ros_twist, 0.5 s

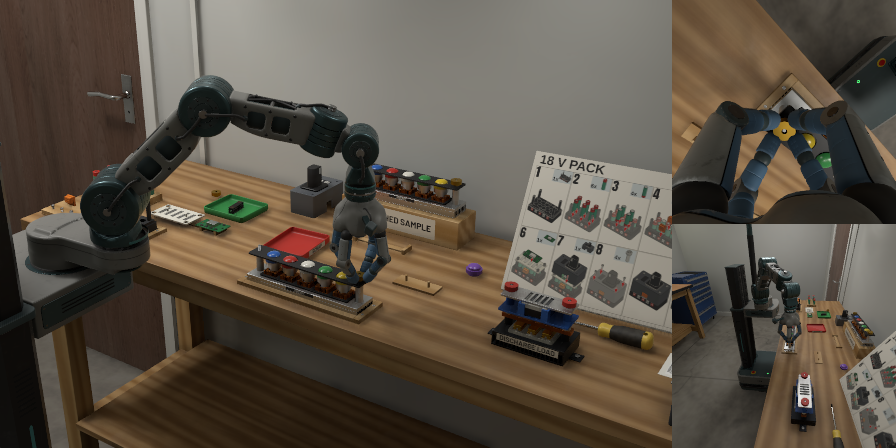R 318 -563 90, 0 0 -100, 1 100 0, 19, tips 0 -19 157, 20 0 156, 0 19 157, -19 0 157. Base. Camera -1007 -1400 875, 76 51 -40, 56 -83 0

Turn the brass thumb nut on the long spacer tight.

twist: {linear: {x: 0.000, y: 0.000, z: -0.001}, angular: {x: 0.00, y: 0.00, z: -2.06}}
gripper: {position: 0.004}
thumb: {thumb_x: 0.000, thumb_y: 0.003, thumb_z: -0.002}
index: {index_x: -0.007, index_y: 0.000, index_z: -0.003}
middle: {middle_x: 0.000, middle_y: -0.006, middle_z: -0.002}
ring: {ring_x: 0.005, ring_y: 0.000, ring_z: -0.002}
cmd_vel: {linear: {x: 0.000, y: 0.000}, angular: {z: 0.000}}
